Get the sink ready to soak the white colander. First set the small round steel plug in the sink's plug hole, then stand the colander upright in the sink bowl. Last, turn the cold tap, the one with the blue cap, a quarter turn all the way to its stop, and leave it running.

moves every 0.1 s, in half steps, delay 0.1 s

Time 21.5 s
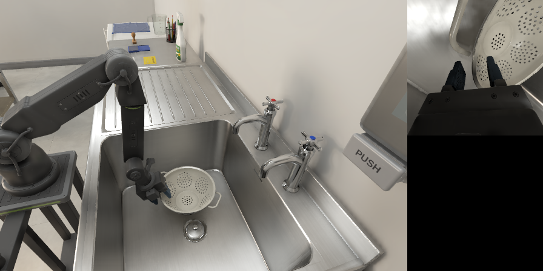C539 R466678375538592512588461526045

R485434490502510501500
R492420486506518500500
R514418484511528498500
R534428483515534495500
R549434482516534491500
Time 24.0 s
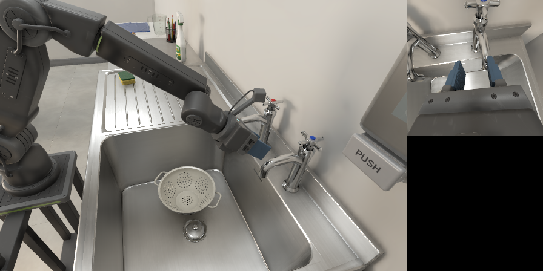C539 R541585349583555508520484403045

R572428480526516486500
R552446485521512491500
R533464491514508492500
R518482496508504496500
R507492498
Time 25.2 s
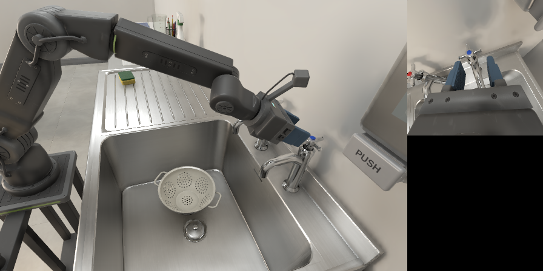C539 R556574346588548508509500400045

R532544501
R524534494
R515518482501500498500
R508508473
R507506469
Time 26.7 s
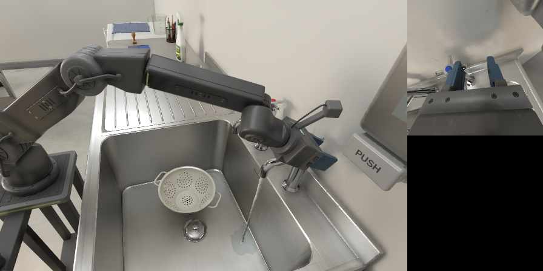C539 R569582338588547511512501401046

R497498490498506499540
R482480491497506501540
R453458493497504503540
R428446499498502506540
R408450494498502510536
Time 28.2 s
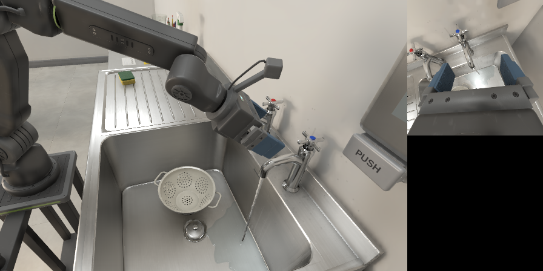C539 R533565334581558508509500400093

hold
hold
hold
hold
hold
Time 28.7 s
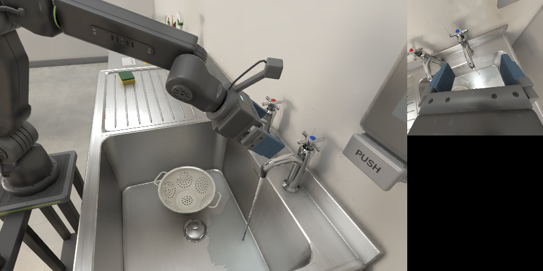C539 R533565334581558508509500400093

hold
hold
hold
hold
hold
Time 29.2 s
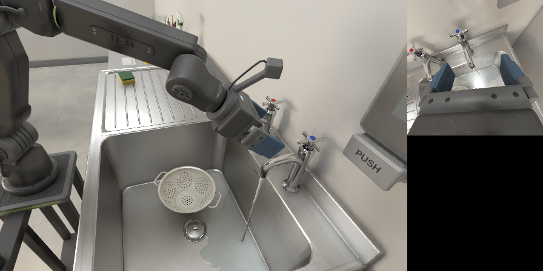C539 R533565334581558508509500400093

hold
hold
hold
hold
hold
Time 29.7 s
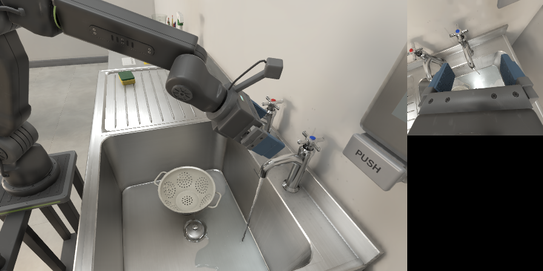C539 R533565334581558508509500400093

hold
hold
hold
hold
hold
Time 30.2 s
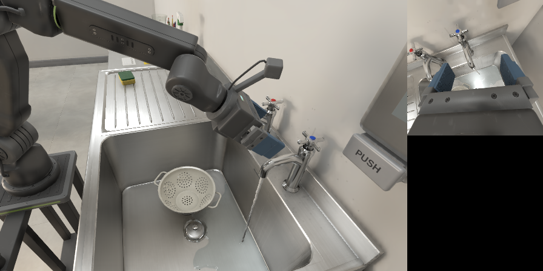C539 R533565334581558508509500400093

done
